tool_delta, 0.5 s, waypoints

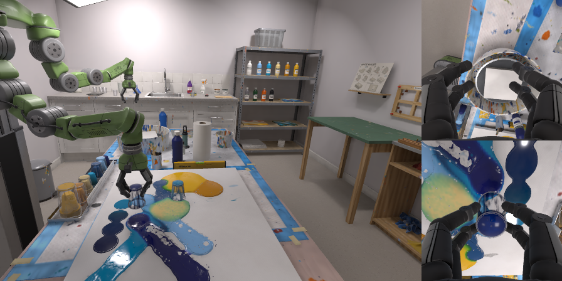R -250 429 715, 1 100 0, -99 1 -14, 31, tips 19 -24 146, 18 23 146, -18 24 146, -18 -25 146. L -579 259 1679, 0 100 0, 92 0 40, 61, tips 18 39 147, 18 -38 147, -18 -38 147, -18 39 147. Base. Camera 559, 1 31 95, 100 -3 0

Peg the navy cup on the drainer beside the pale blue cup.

R297546497499500500485t500509497i500487496m500487496r500512497 L501500501500500500501t500500500i500499500m500500500r500500500 B500500500
